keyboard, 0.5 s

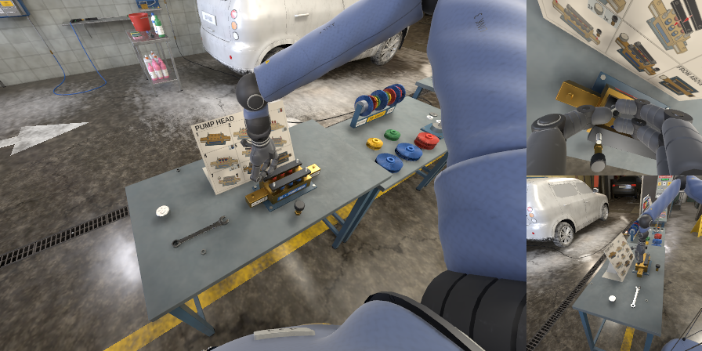R 8 583 566, 10 98 14, 56 -17 81, 3, tips 0 -15 158, 15 11 160, -15 10 160. Base. Head -15 46. Camera 695, 0 72 69, 100 0 0

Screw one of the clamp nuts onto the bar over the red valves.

> d1 f9 w1 k8 j6 x3
